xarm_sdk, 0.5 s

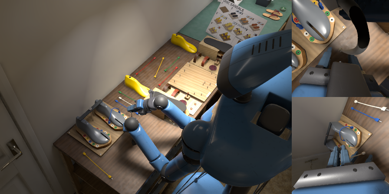R 563 54 1019, 76 21 -62, -43 -56 -71, 11. L 530 88 885, 30 -36 -88, -81 -59 -3, 54. Base. Camera -126 833 2285, 40 -53 -75, -80 -60 0
right.set_servo_cartesian([563.3, 54.0, 1019.3, -130.8, -19.4, -58.5])
right.set_gripper_position(96)
left.set_servo_cartesian([530.2, 87.6, 884.7, -177.9, -27.9, -54.8])
left.set_gripper_position(490)
base.move(0.0, 0.0, 0.0)

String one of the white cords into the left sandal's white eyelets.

right.set_gripper_position(2)
left.set_servo_cartesian([530.6, 87.8, 884.6, -177.9, -27.9, -54.7])
left.set_gripper_position(251)
base.move(-0.1, 0.1, 0.0)
